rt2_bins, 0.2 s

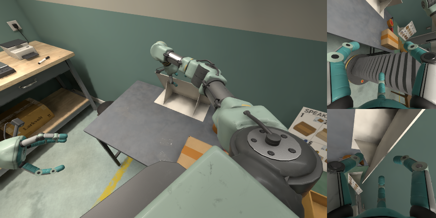R 574 -559 288, -12 -56 -82, 33 -80 50, 73, tips 0 -54 147, 34 20 146, -34 20 147. L 464 109 337, -22 -84 -50, -12 -48 87, 111, tips 0 64 147, 55 -32 146, -55 -31 147. Base. Head -38 48. Camera 89 -49 763, 52 -41 -74, -62 -79 0

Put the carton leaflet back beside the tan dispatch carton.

0 125 117 110 128 128 128 124 128 128 128 128 128 128 128 128 128 128 128 128 128 128 128 57 128 128 128 128 128 128 128 128 128 128 128 128 128 128
